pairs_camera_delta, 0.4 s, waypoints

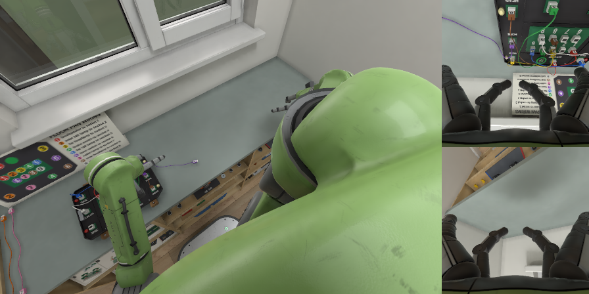R 322 -184 773, -7 0 100, -99 12 -7, 126, tips 18 -98 131, 18 104 128, -18 21 146, -18 -22 147. L -308 76 623, -29 7 95, -81 51 -28, 126, tips 18 98 131, 18 -104 128, -18 -15 146, -18 15 146. Base. Camera 732, 0 -49 -87

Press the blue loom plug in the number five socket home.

R: position x=+0 y=+0 z=+0 thumb thumb_x=+0 thumb_y=+0 thumb_z=+0 index index_x=+0 index_y=+0 index_z=+0 middle middle_x=+0 middle_y=+0 middle_z=+1 ring ring_x=+0 ring_y=+0 ring_z=+0 | L: position x=-49 y=+28 z=+24 rotation rx=-0.4 ry=-0.1 rz=+0.0 thumb thumb_x=+0 thumb_y=+0 thumb_z=+0 middle middle_x=+0 middle_y=+0 middle_z=+0 ring ring_x=+0 ring_y=+0 ring_z=+0 | base forward=+0 left=+1 turn_left=+0.0
